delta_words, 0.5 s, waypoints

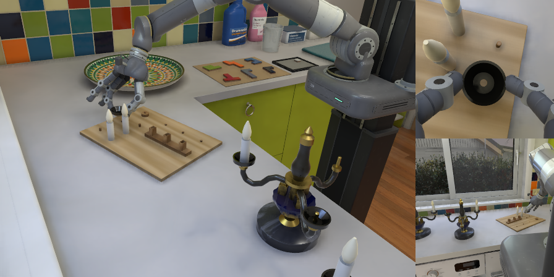R -267 533 1097, -30 84 -46, -87 -5 48, 46, tips 0 -37 176, 30 100 174, 0 33 177, -30 97 176. Camera 609, 3 50 86, 100 -5 0

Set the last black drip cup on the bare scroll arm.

R right 26 up 100 near 17 ccw 1 close 15t500510498i500495502m500486496r500498501
